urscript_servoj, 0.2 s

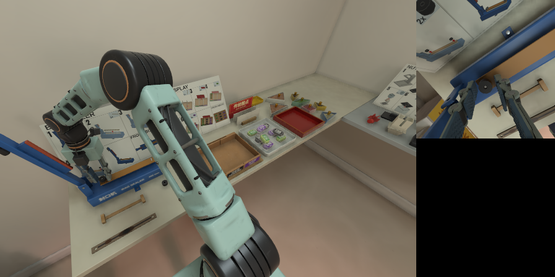R joints -5 43 28 85 -21 56 58, 550 236 105, 1 3 -100, -33 -94 -4, 36. Torso joints 350. Base. Camera -10 90 673, 62 -39 -68, -54 -84 0
servoj([-0.0889, 0.7570, 0.4918, 1.4788, -0.3684, 0.9763, 1.0051])
rq_move(188)
set_torso([0.350])
set_base([0.000, 0.000, 0.0000])

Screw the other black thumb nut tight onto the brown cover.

servoj([-0.0851, 0.7495, 0.4989, 1.4782, -0.3675, 0.9860, 0.9886])
set_base([0.000, 0.000, 0.0006])
